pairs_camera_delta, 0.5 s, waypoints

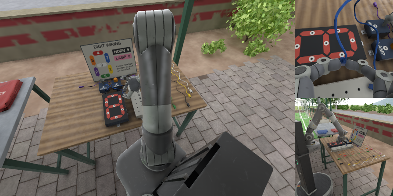R -174 -38 848, -70 46 54, -10 -82 57, 7, tips 0 -18 158, 30 126 155, 0 13 159, -30 122 160. Base. Head -41 53. Camera 1559, 0 -60 -80

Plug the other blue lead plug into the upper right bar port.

position x=-35 y=+20 z=+18 rotation rx=-0.4 ry=-1.0 rz=+0.2 grip=-7 thumb thumb_x=+0 thumb_y=+23 thumb_z=-16 index index_x=+0 index_y=-1 index_z=+1 middle middle_x=+0 middle_y=-36 middle_z=-28 ring ring_x=+0 ring_y=+4 ring_z=-4 | base forward=+0 left=+0 turn_left=+0.0
